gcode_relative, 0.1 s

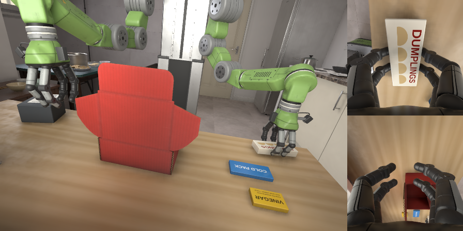R 613 -223 924, 3 10 -99, -100 1 -3, 34, tips 19 -25 146, 18 25 146, -18 25 147, -18 -25 146. L 392 445 770, 0 -1 -100, 99 16 0, 52, tips 19 34 146, 18 -34 146, -18 -34 146, -18 34 146. Base. Camera 1007 158 1103, -91 -14 -40, -19 98 9

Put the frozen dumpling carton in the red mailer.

T1 G91 G1 X0.0 Y0.0 Z0.0 A0.0 B0.0 C0.0 S33.7
T2 G91 G1 X-0.4 Y0.1 Z19.5 A0.0 B0.0 C0.0 S36.8
